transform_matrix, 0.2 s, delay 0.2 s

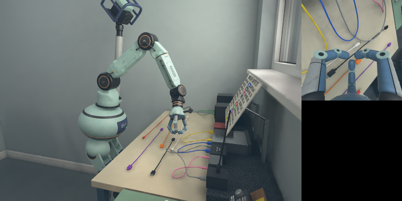R 474 -169 73, 9 -59 -80, -84 -47 25, 15, tips 0 -15 132, 14 8 133, -14 8 133. Base. Camera 692 -1206 487, -32 92 -21, 95 32 -3
matrix: 0.527 -0.845 0.095 0.474 -0.656 -0.475 -0.587 -0.169 0.541 0.247 -0.804 0.073; gripper: 0.015; thumb: 0.000 -0.015 0.132; index: 0.014 0.008 0.133; middle: -0.014 0.008 0.133
base: 0.000 0.000 0.000

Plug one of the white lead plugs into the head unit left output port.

matrix: 0.445 -0.895 -0.040 0.458 -0.743 -0.344 -0.575 -0.191 0.501 0.285 -0.817 0.045; thumb: 0.000 -0.015 0.133; middle: -0.014 0.008 0.132
